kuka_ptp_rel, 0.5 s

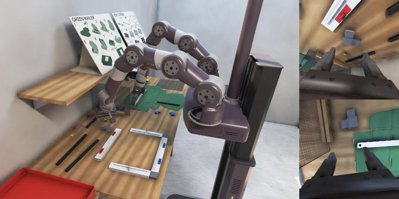R joints 9 51 8 107 90 4 75, 495 -246 78, 26 2 -97, 10 -100 0, 73. L joints -10 59 13 78 70 22 -111, 577 17 72, 27 -40 -87, 83 56 0, 73. Torso joints 830. Base. Camera 119 900 681, 21 -87 -44, -97 -25 4

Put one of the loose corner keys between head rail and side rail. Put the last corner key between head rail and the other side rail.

R: PTP_REL {A1 0.56, A2 13.53, A3 -18.93, A4 2.94, A5 -28.13, A6 1.14, A7 27.79}
L: PTP_REL {A1 -0.36, A2 2.44, A3 0.73, A4 -2.66, A5 1.39, A6 -0.31, A7 -1.15}
